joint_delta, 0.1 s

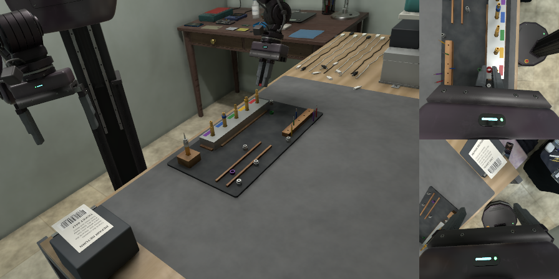R joints 10 -4 -24 113 2 -113 32, 460 -53 221, 16 7 -99, -16 -98 -10, 110. L joints 27 109 -86 102 -16 31 -151, 246 501 109, 23 -40 -89, -89 -46 -3, 11. Torso joints 836. Base. Camera 1133 91 539, -82 20 -54, 31 94 -13

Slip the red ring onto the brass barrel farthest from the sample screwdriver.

R501500500499500500500500 L516494410450612607522489 B500500500
